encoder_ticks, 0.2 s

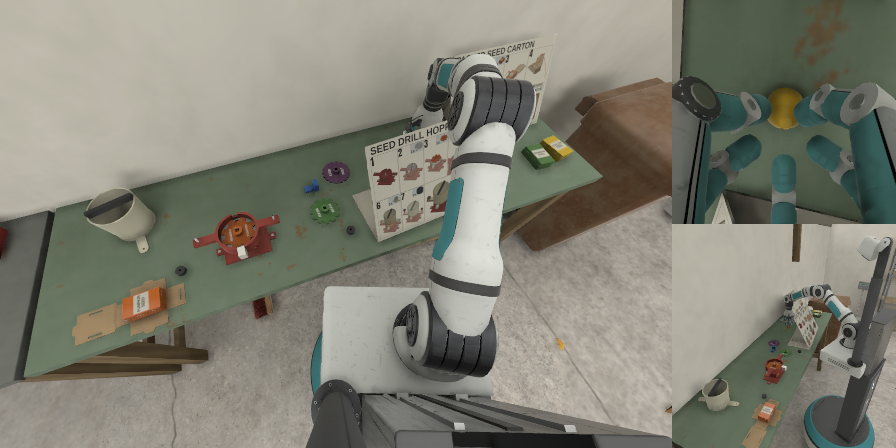R joints 9 51 67 0 62 4, 729 -102 903, 0 0 -100, 98 -22 0, 34, tips 0 -27 145, 23 -7 144, 14 20 144, -14 19 144, -23 -8 144. Torso joints 653. Base. Camera 9 187 1581, 48 1 -88, 2 -100 0
2147,2631,2806,2049,2755,2092,34,0,-27,145,23,-7,144,14,20,144,-14,19,144,-23,-8,144,653,0,0,2048

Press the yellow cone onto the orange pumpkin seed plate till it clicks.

2147,2655,2808,2049,2727,2093,37,0,-30,146,28,-9,146,17,24,146,-17,24,146,-28,-10,146,653,0,0,2048
